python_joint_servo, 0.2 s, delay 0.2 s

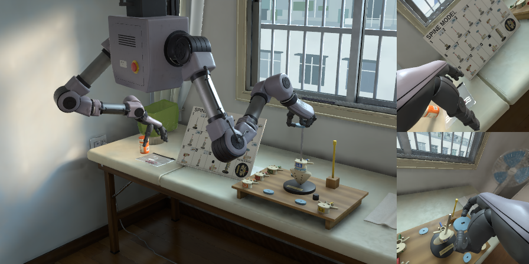R joints -6 33 134 14 -88 65, 440 -368 328, 19 26 -95, 77 -64 -2, 18, tips 16 23 109, 23 68 110, 5 44 67, -12 41 60, -27 39 54. L joints -53 13 133 0 -43 13, 200 305 145, 0 0 -100, -100 0 0, 96, tips 15 12 123, 26 -105 124, 5 -106 125, -16 -106 122, -40 -102 103. Torso joints 470. Base. Camera -921 -1519 866, 57 76 -30, 80 -61 -1
right.servo_j([-0.101, 0.580, 2.332, 0.245, -1.542, 1.143])
right.gripper.move(0.018)
right.move_thumb(0.016, 0.023, 0.109)
right.move_index(0.023, 0.068, 0.110)
right.move_middle(0.005, 0.044, 0.067)
right.move_ring(-0.012, 0.041, 0.060)
right.move_little(-0.027, 0.039, 0.054)
left.servo_j([-0.931, 0.232, 2.324, -0.004, -0.747, 0.235])
left.gripper.move(0.096)
left.move_thumb(0.015, 0.012, 0.123)
left.move_index(0.026, -0.105, 0.124)
left.move_middle(0.005, -0.106, 0.125)
left.move_ring(-0.016, -0.106, 0.122)
left.move_little(-0.040, -0.102, 0.103)
torso.move(0.470)
base.move(0.000, 0.000, 0.000)

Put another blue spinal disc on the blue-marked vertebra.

right.servo_j([0.022, 0.436, 2.253, 0.198, -1.590, 0.984])
right.gripper.move(0.015)
right.move_thumb(0.016, 0.024, 0.108)
right.move_index(0.023, 0.065, 0.109)
right.move_little(-0.028, 0.039, 0.054)
left.servo_j([-0.932, 0.231, 2.324, -0.004, -0.746, 0.234])
